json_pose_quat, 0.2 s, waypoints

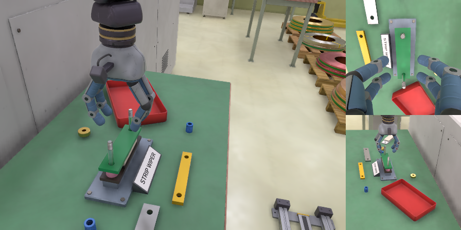R 745 -239 135, 1 1 -100, 100 0 1, 51, tips 19 -33 146, 18 34 146, -18 33 147, -18 -33 147. Base. Camera 578 184 433, 12 -83 -54, -98 -19 6
{"arm": {"position": [0.745, -0.239, 0.135], "rotation": [0.001, -0.708, -0.706, -0.007], "gripper": 0.051, "thumb": [0.019, -0.033, 0.146], "index": [0.018, 0.034, 0.146], "middle": [-0.018, 0.033, 0.147], "ring": [-0.018, -0.033, 0.147]}, "base": [0.000, 0.000, 0.000]}

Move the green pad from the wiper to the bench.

{"arm": {"position": [0.745, -0.239, 0.085], "rotation": [-0.002, -0.708, -0.706, -0.004], "thumb": [0.019, -0.034, 0.146], "index": [0.018, 0.033, 0.146], "middle": [-0.018, 0.034, 0.146]}}
